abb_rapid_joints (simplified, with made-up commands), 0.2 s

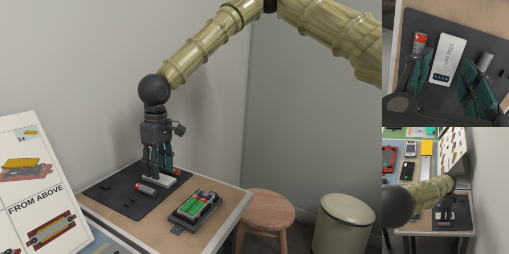R joints 134 44 29 116 109 55 -112, 662 -288 846, 1 0 -100, 32 95 0, 51. Torso joints 552. Camera 420 280 1186, 23 -92 -33, -97 -24 -1
MoveAbsJ [133.5,43.7,29.4,115.8,109.4,54.7,-112.1], v10, fine, tool0;
g_MoveTo 51.2;
Set_torso [551.8];

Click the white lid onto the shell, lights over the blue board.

MoveAbsJ [132.6,43.5,29.3,115.6,108.8,53.9,-111.7], v20, fine, tool0;
